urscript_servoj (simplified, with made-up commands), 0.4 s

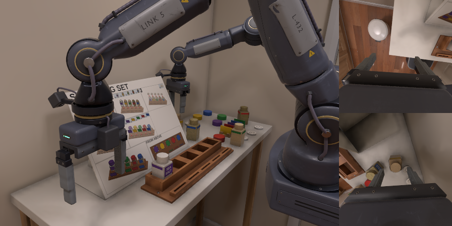R joints 0 58 20 63 -39 71 -38, 607 -120 119, 0 0 -100, 92 -40 0, 66. L joints 8 28 -42 87 4 57 -46, 398 515 158, 0 0 -100, 0 -100 0, 110. Torso joints 579. Base. Camera 59 808 427, 51 -81 -29, -84 -54 3
right: servoj([-0.0027, 1.0132, 0.3523, 1.1000, -0.6856, 1.2314, -0.6558])
right: rq_move(103)
left: servoj([0.1476, 0.4827, -0.7253, 1.5261, 0.0780, 0.9902, -0.8080])
left: rq_move(0)
set_torso([0.579])
set_base([0.000, 0.000, 0.0000])

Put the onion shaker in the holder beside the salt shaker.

right: servoj([0.0283, 1.0889, 0.3569, 1.1144, -0.7369, 1.1537, -0.6378])
left: servoj([0.1498, 0.4852, -0.7242, 1.5278, 0.0797, 0.9860, -0.8094])
set_torso([0.580])
set_base([0.000, 0.000, -0.0001])
